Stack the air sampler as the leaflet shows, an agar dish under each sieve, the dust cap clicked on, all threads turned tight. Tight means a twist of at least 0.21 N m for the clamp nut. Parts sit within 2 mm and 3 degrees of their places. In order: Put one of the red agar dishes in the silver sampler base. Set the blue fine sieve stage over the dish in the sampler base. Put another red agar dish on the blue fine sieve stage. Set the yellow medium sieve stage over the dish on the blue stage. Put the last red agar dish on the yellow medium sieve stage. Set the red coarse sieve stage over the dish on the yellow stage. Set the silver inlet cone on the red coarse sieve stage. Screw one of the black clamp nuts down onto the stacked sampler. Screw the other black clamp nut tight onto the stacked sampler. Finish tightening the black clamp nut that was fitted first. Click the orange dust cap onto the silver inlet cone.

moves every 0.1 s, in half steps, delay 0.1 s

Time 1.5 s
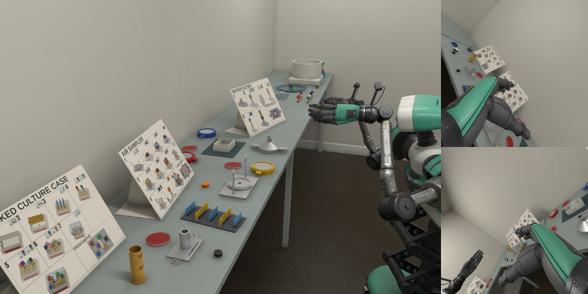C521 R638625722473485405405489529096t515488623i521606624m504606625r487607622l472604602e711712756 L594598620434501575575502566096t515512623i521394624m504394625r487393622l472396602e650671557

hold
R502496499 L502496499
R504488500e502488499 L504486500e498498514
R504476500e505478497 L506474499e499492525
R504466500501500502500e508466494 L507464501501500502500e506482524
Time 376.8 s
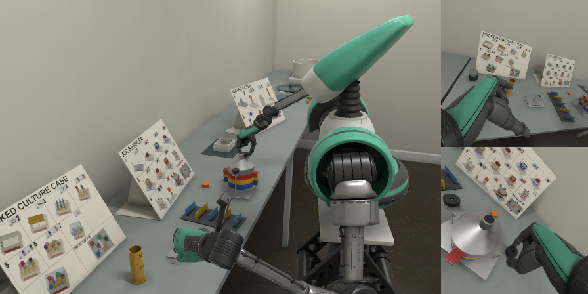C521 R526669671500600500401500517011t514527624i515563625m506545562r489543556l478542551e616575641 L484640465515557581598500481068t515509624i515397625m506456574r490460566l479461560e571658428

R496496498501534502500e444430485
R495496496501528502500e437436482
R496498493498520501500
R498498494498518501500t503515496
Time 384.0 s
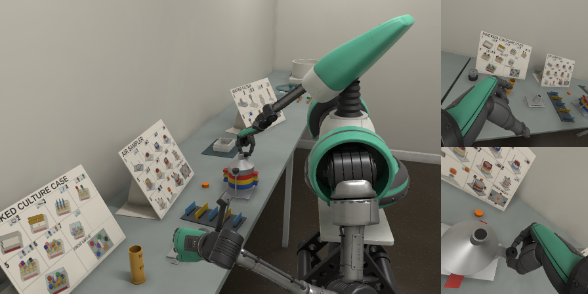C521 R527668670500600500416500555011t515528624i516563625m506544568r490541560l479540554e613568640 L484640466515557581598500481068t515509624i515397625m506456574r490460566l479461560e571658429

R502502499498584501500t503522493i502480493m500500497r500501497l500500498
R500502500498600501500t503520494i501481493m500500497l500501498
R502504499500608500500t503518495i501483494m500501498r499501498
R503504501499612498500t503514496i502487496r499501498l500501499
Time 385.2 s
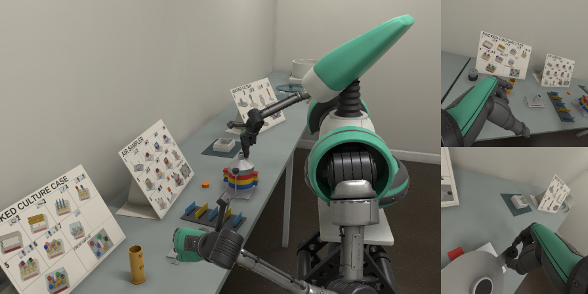C521 R526668671500600501469499595016t516525624i515567625m506544564r491542557l478542551e609583645 L484640466515557581598500481068t515509624i515397625m506456574r490460566l479461560e571658429

R500498500497400499500m500500506l501497503
R500498500499412498500t500499500m500500506r499499503l501498506
R498496501501438502500m500500505r499500502
R497496502499458503500m500500502r500500502l500500503
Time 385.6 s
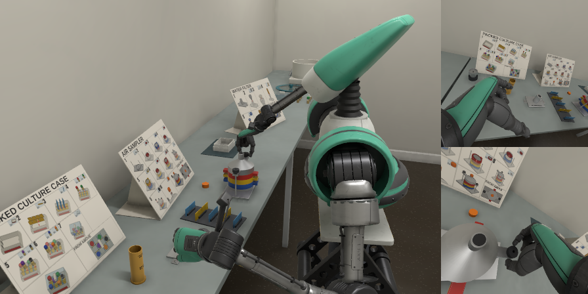C521 R527668670501600500416501555021t515522624i515571625m506543570r490540561l479539556e613569640 L484640466515557581598500481068t515509624i515397625m506456574r490460566l479461560e571658429

R497498502498466501500m500500502r500500502l500500502e483484497
R499498503500468500500m500500502r500500502l500500502
R502498503501468502500r500500502
R506502501500468500500r500500502
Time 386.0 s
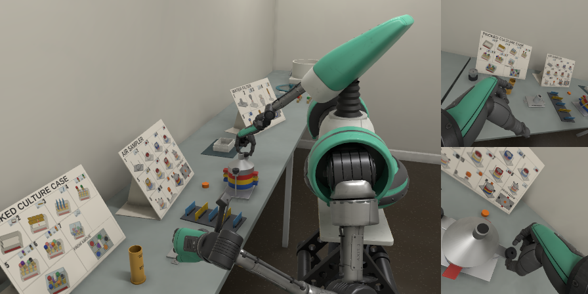C521 R526668670500600500405500532021t515522624i515571625m506543573r490541564l479539559e611567640 L484640465516557581598500481068t515509624i515397625m506456574r490460566l479461560e571658429

R504502499499460498500
R502502499499446498500r500500501
R499502498500436500500
R499500498500430500500
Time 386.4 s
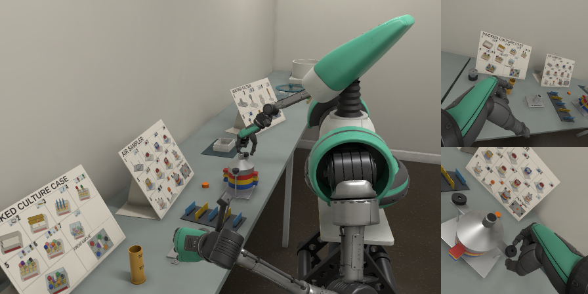C521 R527668670500600500400500499021t515522624i515571625m506543574r490540566l479539559e619579642 L484640466515557581598500481068t515509624i515397625m506456574r490460566l479461560e571658429

R499500498500414500500
R497500499500396500500
R498500501500388500500
R498500501500388500500t500503500i500498500
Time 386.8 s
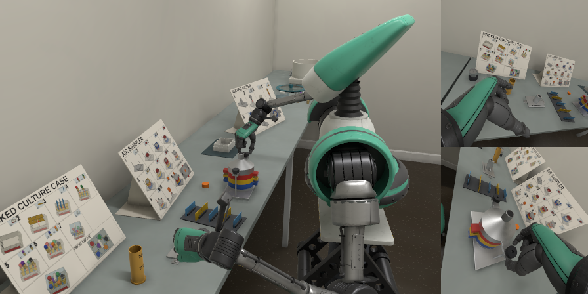C521 R526668671500600500422500437021t515522624i515571625m506543574r490540566l479539559e611591645 L484640465515557581598500481068t515509624i515397625m506456574r490460566l479461560e571658429

R501504502502388499500t500505500i500496500
R503504501502398499500t500505500
R502502499501438497500t500504500i500496500
R502500499501490497500t500504499i500496499
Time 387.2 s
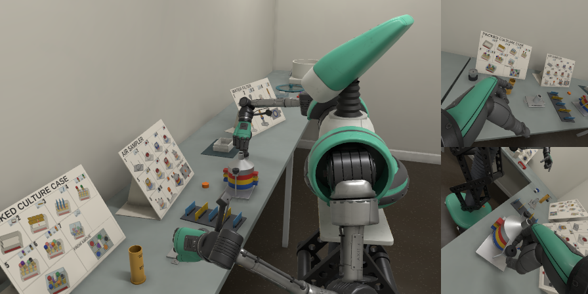C521 R526668671499600499487499401014t515526624i515568625m507543574r490540566l479539559e591603646 L484640466515557581598500481068t515509624i515397625m506456574r490460566l479461560e571658429

R503500501502548499500t501518495i502483495m500501498r500500498l500500498
R503498501502590499500t503531488i505472488m500500497r500500497
R503496501500608500500t505535485i506469486m500500497r500500497l501500497
R503496501500612500500i506469486m500500497r500500497
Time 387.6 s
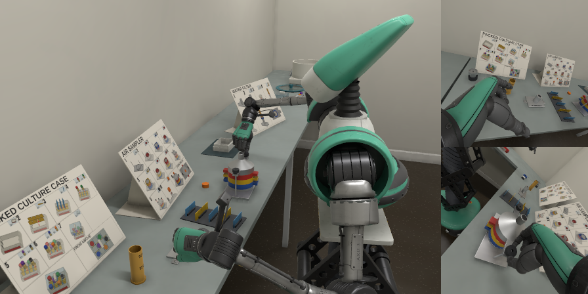C521 R526669671500600500449500414009t514529624i515564624m507543571r490540563l478539557e598600647 L484640466515557581598500481068t515509624i515397625m506456574r490460566l479461560e571658429

R502496499500614500500t506532487i506471488m500500497r500500497l501501498
R502496499500610500500t505528489i505475490m500500497r500500497l500500498
R502496499501594502500t505523492i504480493m500500497r500500497l500500498
R502496496501578502500t505516495i499485495m500500497l500500498
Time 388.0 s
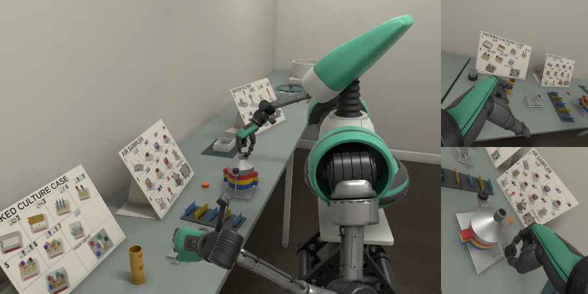C521 R526669671501600500403501477008t512531623i524563625m507543568r490540560l479540555e615586644 L484640466515557581598500481068t515509624i515397625m506456574r490460566l479461560e571658429

R501494494501570502500t509516495i493484494m500500497r500501497l500501498
R498494497501554502500t509515496i498486495m500500497l500501498
R496494498501536502500t506512497i500489497m500501498
R493494497501526502500t504509498i501494498r499501499l500501499
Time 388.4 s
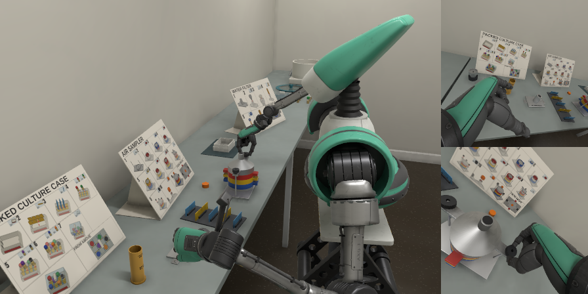C521 R527669671501600500402501522010t516529624i515564625m507544564r490541557l479541552e616573641 L484640466515557581598500481068t515509624i515397625m506456574r490460566l479461560e571658429

R493494497501524502500t502507498i500496499m500501499e455446487
R493494493501522502500t502506498i500497499m500501500r500502500e461458488
R494496492500524500500t502508498m500500501r500501501e493490497
R497496495500526500500t503512497i501493498r500501500e519516504
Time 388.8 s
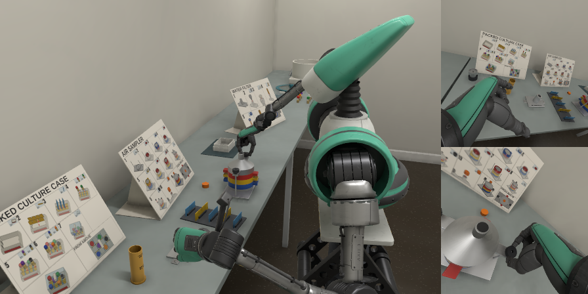C521 R527669670501600500408501539013t516527624i515564625m507545563r490543556l478542551e608563639 L484640466515557581598500481068t515509624i515397625m506456574r490460566l479461560e571658428

R498498501501526502500t503518495i502487496
R498500501501528502500t504523493i503482494
R500500500500552500500i503482494m500500499
R500500500500580500500t502522493
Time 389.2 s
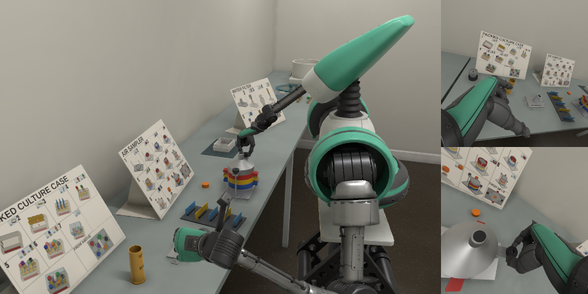C521 R527668670501600500423501563010t517529624i515564625m507544564r490543557l478542551e613569640 L484640465515557581598500481068t515509624i515397625m506456574r490460566l479461560e571658428

R498500501501598502500t502520494i503482494r500500499
R500502500501608502500t502517495i503484495
R501502502500612500500t501516495i502486496m500501500
R501504502499612498500t501513496i501488497
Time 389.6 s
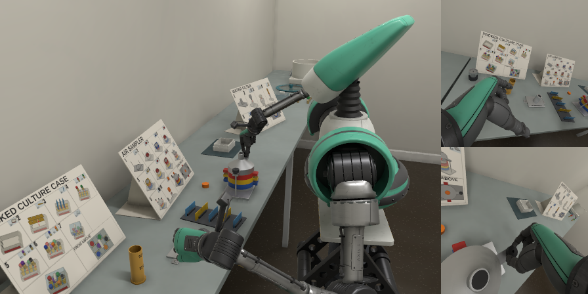C521 R526668671499600500477500597010t516529624i516564625m507545563r490543556l478542551e611579644 L484640465515557581598500481068t515509624i515397625m506456574r490460566l479461560e571658428

R502504499499584498500t501512497i501489497
R503504498501540497500t501511497i501491497
Rt501510498i501491498
Ri501492498
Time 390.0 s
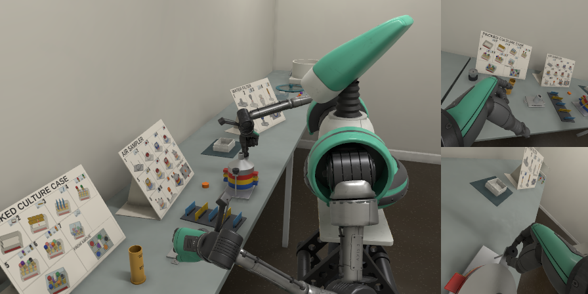C521 R526668671499600500525500597011t516529624i515565625m507545563r490543556l478542551e603595646 L484640466515557581598500481068t515509624i515397625m506456574r490460566l479461560e571658428

R502502499t501512497i502488497
Rt500506499i501494499
R503504501t500499500i500499500
R503504501500472500500t500499500i500501500
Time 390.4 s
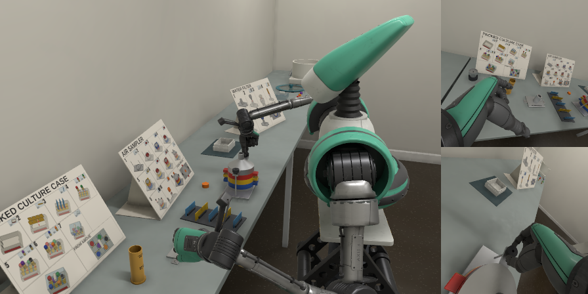C521 R526668671500600500525500597012t517529624i515566625m507545563r490543556l478542551e603596647 L484640465515557581598500481068t515509624i515397625m506456574r490460566l479461560e571658428

R500502500500428500500t500498500i500502500
R500498500500398500500t500498500i500502500
R500496500500388500500t500497500i500503500
R500496500500390500500t499497500
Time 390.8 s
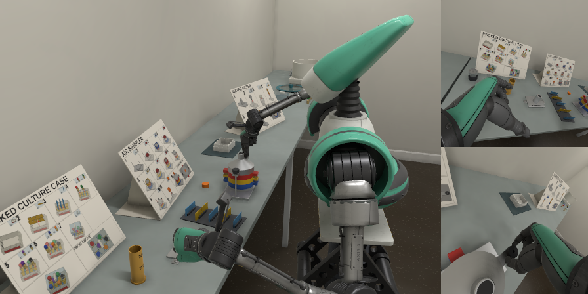C521 R526669671500600500472500596016t517526625i515568625m507545563r490543556l478542551e609583645 L484640466515557581598500481068t515509624i515397625m506456574r490460566l479461560e571658428

R499496498500396500500i500501500r500500501
R497496499500410500500t499498500i500501500m500499505r500499502l500500503
R497496502501438502500t499499500i500501500m500499506r500498506l500499503
R495496503501460502500t499499500m499500506r500499504l501498506
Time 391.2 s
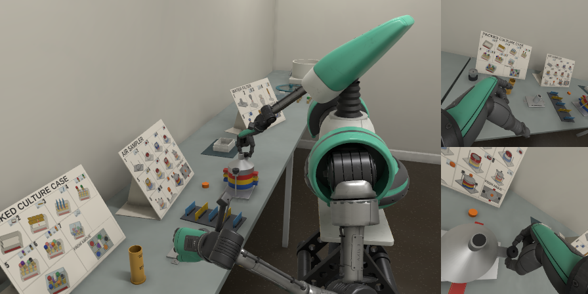C521 R527669670501600500417501556019t516523625i515570625m507545566r490542558l478541553e613569640 L484640466515557581598500481068t515509624i515397625m506456574r490460566l479461560e571658428

R497496499501468502500i500501500m499500506l500499503
R499496503501470502500m500499504r500498503l500500503
R501498504500472500500m500499504r500498504l500500502e524528508
R504502502500472500500m500500502
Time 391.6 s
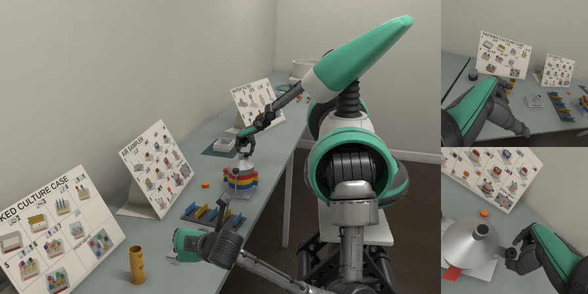C521 R526668671500600500406500533020t516522625i515571625m506543573r490539564l478540558e611566639 L484640465515557581598500481068t515509624i515397625m506456574r490460566l479461560e571658428

R504502499500470500500r500500502
R504502499499462498500r500501501l501499501
R502502499499446498500
R499502498500434500500
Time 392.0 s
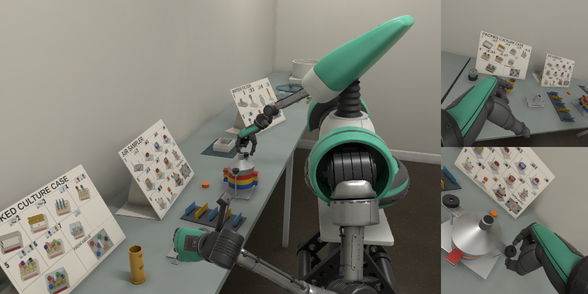C521 R527668671500600500400500510020t516522625i515572625m506544574r490540566l479539559e617575641 L484640466515557581598500481068t515509624i515397625m506456574r490460566l479461560e571658428

R497500499500424500500
R497498499500408500500
R499498498500394500500
R500500500500388500500
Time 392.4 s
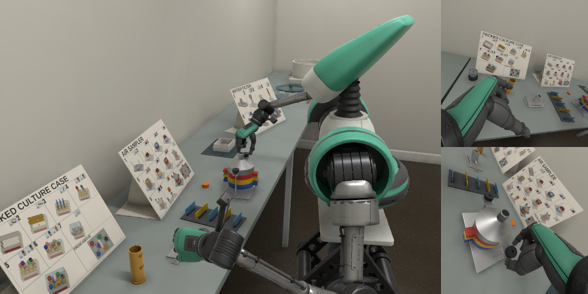C521 R526668670500600500413500450020t516522625i515572625m506544574r490540566l479539559e614588644 L484640465515557581598500481068t515509624i515397625m506456574r490460566l479461560e571658428

R501502502500388500500t499505500i500496500
R501504502502388499500
R502504499502406499500t500505500i500495500
R502502499501448497500t500503499
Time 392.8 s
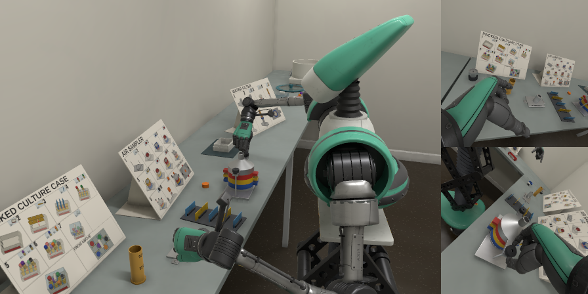C521 R526668671499600500476499403015t515526625i515568625m506544574r490540566l479539559e595601647 L484640466515557581598500481068t515509624i515397625m506456574r490460566l479461560e571658428

R503500501501500497500t501514496i502487496m500500498r500500498l500500499
R501500502503556498500t502526491i504476491m500500497r500500497l500500497
R503498501502596499500t503527490i504477491m500500497r500500497
R503496501500610500500t504530488i503474489m500500497r500500497l501500497
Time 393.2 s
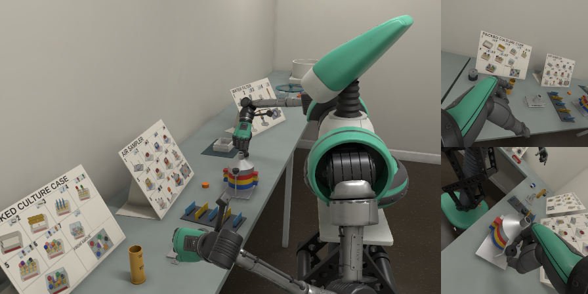C521 R526669671500600501464500407010t514529624i517564624m506544572r490540563l479539557e593602646 L484640466516557581598500481068t515509624i515397625m506456574r490460566l479461560e571658428

R503496501500614500500m500500497r500500497
R503496498500614500500t509529489i498474488m500500497r500500497l501501498
R505494497500606500500t514530487i492473486m500500497r500500497l500501498
R503494498501590502500t518531486i495471484m500500497l500500498
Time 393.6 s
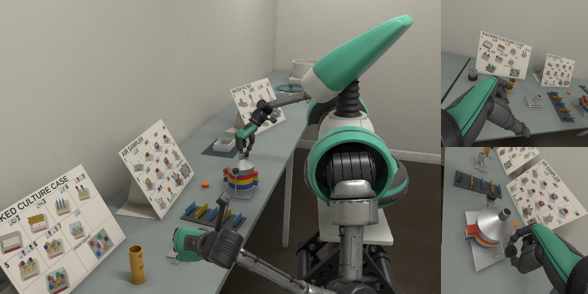C521 R526669671501600500407501463006t507532623i522562625m506544568r491540560l479540554e612588645 L484640466515557581598500481068t515509624i515397625m506456574r490460566l479461560e571658428

R500496500501574502500t516529488i501474488m500500497r500501498l500500498
R498496501501564502500t512522492i501482493m500500497r500501498l500501498e501444487
R496494498501550502500t506514496i501490497
R495494496501536502500t501510497i501493498m500501498r499501499
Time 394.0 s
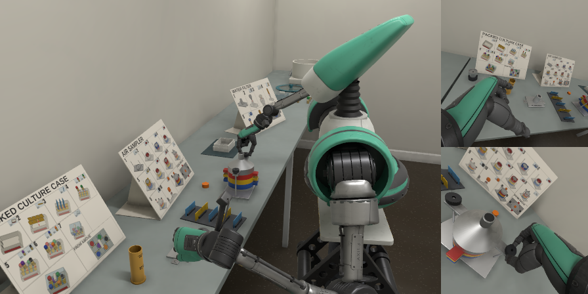C521 R527669671501600500401501516009t520530624i515564625m506544564r491541557l479541552e617576641 L484640466515557580598500481068t515509624i515397625m506456574r490460566l479461560e571658428

R492494496503528501500t498506498i500495499l500501499e464450490
R492494496503524501500t498505499i500497500m500501500r499502499e458448487
R491494494501524502500t500509498i501494499e463458489
R494496494501526502500t502513497i501492498e484482494
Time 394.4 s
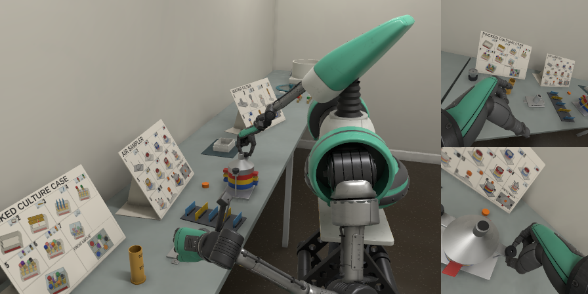C521 R527669671501600500407501537013t516527624i515564625m506545563r490542556l478542551e610566639 L484640466515557581598500481068t515509624i515397625m506456574r490460566l479461560e571658429

R496498498501526502500t503512497i501494498
R498498501501526502500t504509498i501496499
R500500500498544501500t503508498i500497499
R500502500500574500500t503510498i500495499
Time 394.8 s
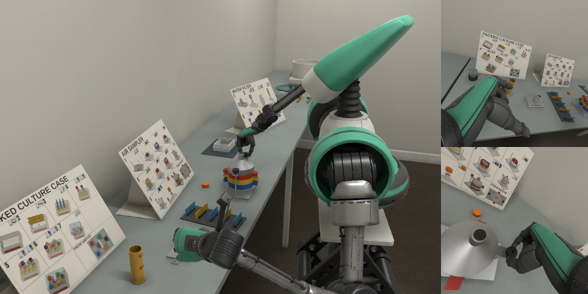C521 R527668670500600500416500555012t516528624i515564625m506545563r490543556l478542551e611566639 L484640466515557581598500481068t515509624i515397625m506456574r490460566l479461560e571658428

R498500501500596500500t503511497i501492498
R498500501500606500500t503513497i502489497
R498502501500610500500i502490497
R500502500502612499500t502513497i501489497
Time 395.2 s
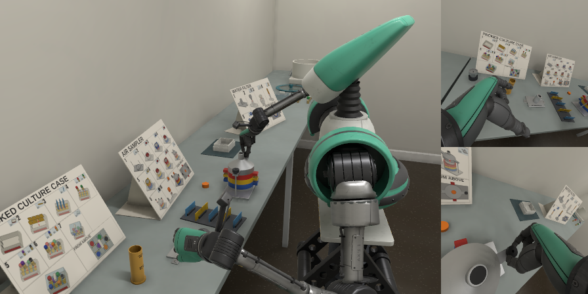C521 R526668670499600499471500596011t516529624i515565625m506545563r490543556l478542551e612577643 L484640465515557581598500481068t515509624i515397625m506456574r490460566l479461560e571658428

R500504500501596497500t502508498i501493498
R500504500501554497500t500501500i500499500
R502504499501500497500t500499500i500501500
R500502500501444497500t500498500i500501500
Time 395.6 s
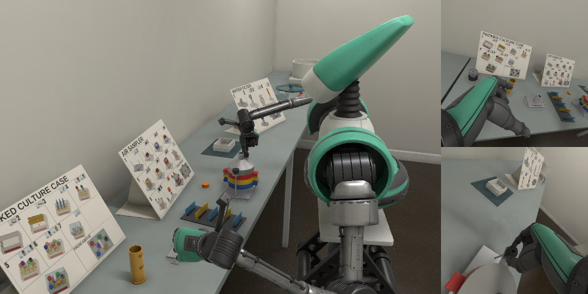C521 R526668671499600500524500597012t516528624i515566625m506545563r490543556l478542551e603595646 L484640466515557581598500481068t515509624i515397625m506456574r490460566l479461560e571658428

R501498502502406499500t500498500i500502500
R501496502500390500500t500497500i500502500
R500496500500390500500t500497500i500503500
R500496500500394500500t500497500i500502500
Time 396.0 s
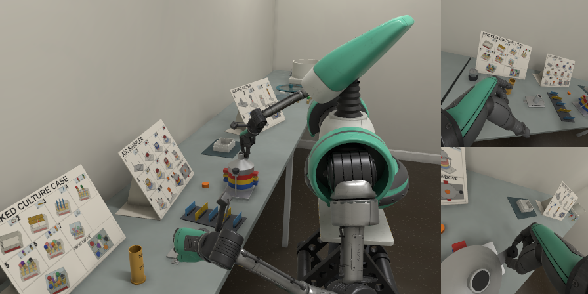C521 R526669670500600500458500591017t516525624i515569625m506545563r490543556l478542551e610579644 L484640465515557581598500481068t515509624i515397625m506456574r490460566l479461560e571658428

R498496501502404499500m500499504r500498503l500499501
R498494504503432501500i500501500m500498507r500498506l501498505
R497496502501458502500t499499500m500498508r500498506l500499504
R496496501501472502500i500501500m500500506r500500502l500499503
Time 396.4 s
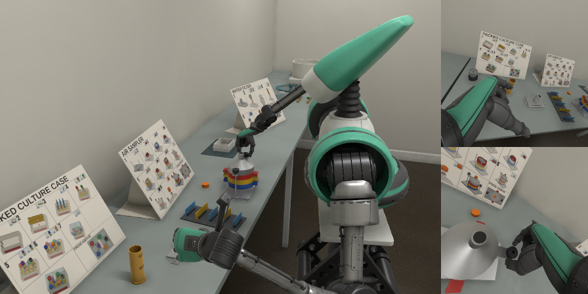C521 R526669670500600500415500552019t516523624i515571625m506543568r490541560l479540554e612567640 L484640466515557581598500481068t515509624i515397625m506456574r490460566l479461560e571658428

R497498499500474500500r500500502l501498503
R501496504500478500500m500500502r500500502e483486497
R502498506501478502500m500500502r500499503l501499502
R504502502500476500500r500500502e551554514
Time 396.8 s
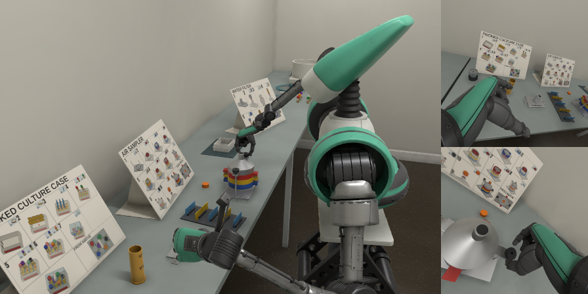C521 R526668671500600500407500536020t515522624i515572625m506543573r490540564l479538557e607562638 L484640465515557581598500481068t515509624i515397625m506456574r490460566l479461560e571658428

R503504498499476498500r500500502l500501501
R504502499499476498500
R502502499499464498500l500501501
R502500499500446500500
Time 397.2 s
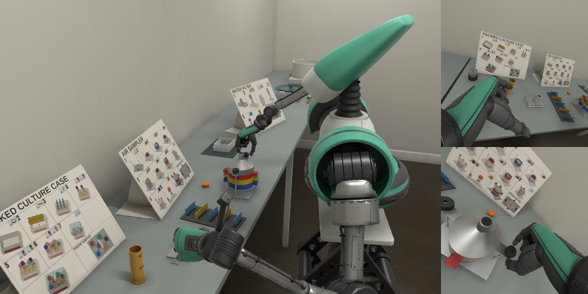C521 R527669671500600500402500518020t515522624i515572625m506543574r490540566l479539559e616573641 L484640466515557581598500481068t515509624i515397625m506456574r490460566l479461560e571658429

R501500497500434500500l500500501
R499500498500422500500
R498500501500406500500
R498500501500394500500
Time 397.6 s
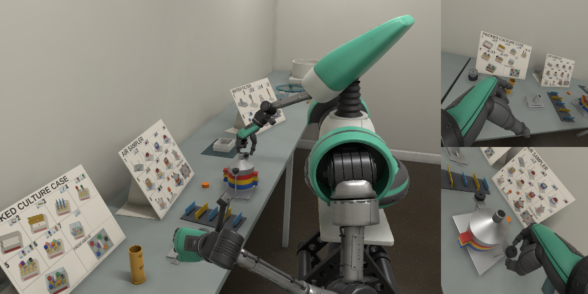C521 R526668670500600500406500467020t515522624i515572625m506543574r490540566l478539560e617585643 L484640466515557581598500481068t515509624i515397625m506456574r490460566l479461560e571658428

R497500499500388500500
R500502500500388500500t500505500i500496500
R501504502502388499500
R503504501502408499500t500505500i500496500
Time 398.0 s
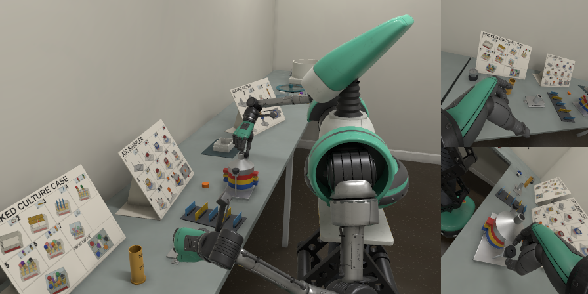C521 R526668671499600500460499409017t515524624i515570625m506543574r490540566l478539560e600598647 L484640466515557581598500481068t515509624i515397625m506456574r490460566l479461560e571658429

R503502501501452497500t500503499
R503500501502508496500t501515496i502486496m500500498r500501498l501500498
R503500501502562496500t502528490i504473490m500500497r500500497l501500497
R503498501502596499500t504534486i505469486m500500497r500500497
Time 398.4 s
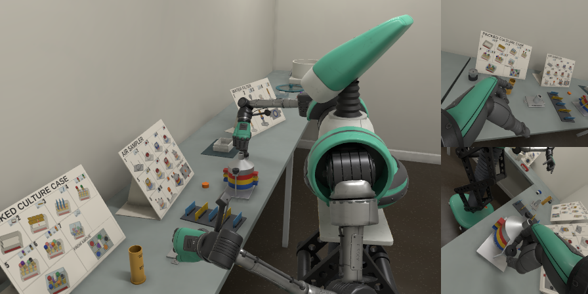C521 R526669671500600500479500402010t515529624i516564624m507543573r490540565l479539559e589604646 L484640466516557581598500481068t515509624i515397625m506456574r490460566l479461560e571658428

R503496501500610500500t505532486i505471487m500500497r500500497l501500497
R502494499500614500500t506531487i505472488m500500497r500500497
R502496499501614502500t507527490i503475490m500500497r500500497l500500498
R502496499501606502500t507524492i501479492m500500497r500500497l500500498
